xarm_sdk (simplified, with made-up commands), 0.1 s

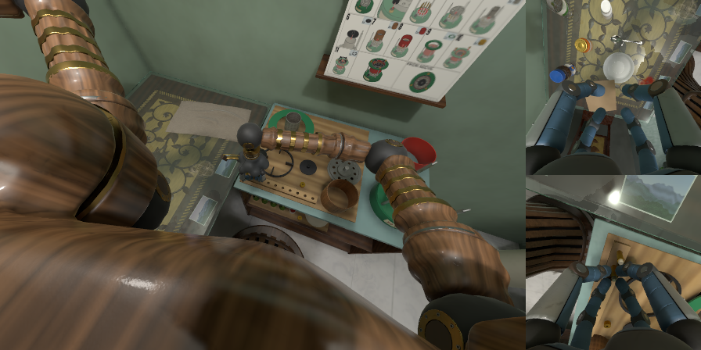R 394 189 828, 0 0 -100, 90 -44 0, 18, tips 0 -19 179, 19 0 179, 0 19 179, -19 0 179. L -7 733 1210, 0 0 -100, 88 -47 0, 50, tips 0 35 179, 35 0 178, 0 -35 178, -34 0 178. Base. Camera 91 27 1556, 39 15 -91, 37 -93 0
right.set_servo_cartesian([393.7, 189.1, 828.1, 179.9, 0.2, 64.2])
right.set_gripper_position(78)
right.move_thumb(0.0, -18.9, 178.5)
right.move_index(18.8, 0.2, 178.9)
right.move_middle(0.3, 18.6, 178.6)
right.move_ring(-18.9, -0.4, 178.7)
left.set_servo_cartesian([-7.2, 733.3, 1210.4, 180.0, 0.0, 62.2])
left.set_gripper_position(218)
left.move_thumb(0.0, 35.2, 178.7)
left.move_index(34.5, 0.0, 178.5)
left.move_middle(0.0, -34.5, 178.5)
left.move_ring(-34.5, 0.0, 178.5)
base.move(0.0, 0.0, 0.0)

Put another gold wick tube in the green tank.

right.set_servo_cartesian([393.6, 189.0, 828.1, 179.9, 0.2, 64.2])
right.set_gripper_position(56)
right.move_thumb(0.0, -14.9, 178.5)
right.move_index(13.8, 0.2, 178.9)
right.move_middle(0.3, 14.6, 178.6)
right.move_ring(-13.9, -0.4, 178.7)
left.set_servo_cartesian([-7.3, 733.2, 1210.4, 180.0, 0.0, 62.2])
left.set_gripper_position(220)
left.move_index(34.9, 0.0, 178.6)
left.move_middle(0.0, -34.9, 178.6)
left.move_ring(-34.9, 0.0, 178.6)
